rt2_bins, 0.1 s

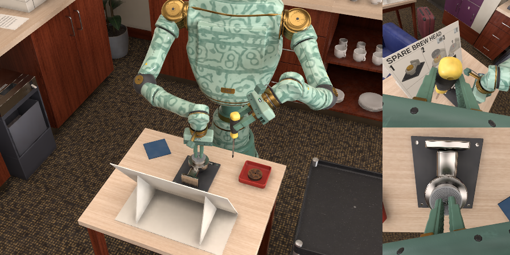R 415 -70 94, 0 -1 -100, 9 -100 1, 10. L 543 85 399, 34 -75 -56, -91 -42 2, 32. Base. Camera 1627 203 1342, -73 -18 -66, -22 97 -2

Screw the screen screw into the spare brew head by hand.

0 128 128 128 127 127 86 237 128 128 128 128 128 128 254 128 128 128
